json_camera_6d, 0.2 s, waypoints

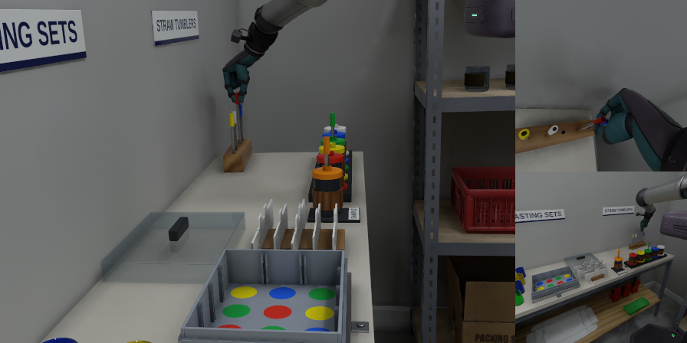R -55 -203 1639, 5 97 25, -76 -13 63, 1, tips 15 36 124, 16 58 125, 7 44 65, -10 41 59, -22 40 53. Base. Camera 385, -5 -97 -25
{"arm": {"position": [-0.055, -0.203, 1.639], "rotation": [-0.646, 0.219, -0.732, -0.762, -0.128, 0.635], "gripper": 0.001, "thumb": [0.015, 0.036, 0.124], "index": [0.016, 0.058, 0.125], "middle": [0.007, 0.044, 0.065], "ring": [-0.010, 0.041, 0.059], "little": [-0.022, 0.040, 0.053]}, "base": [0.000, 0.000, 0.000]}

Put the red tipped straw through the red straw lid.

{"arm": {"position": [-0.037, -0.227, 1.593], "rotation": [-0.638, 0.220, -0.737, -0.768, -0.124, 0.628], "gripper": 0.000, "thumb": [0.015, 0.040, 0.123], "index": [0.017, 0.053, 0.124], "middle": [0.007, 0.044, 0.065], "ring": [-0.010, 0.041, 0.060], "little": [-0.021, 0.040, 0.054]}, "base": [0.000, 0.000, 0.000]}
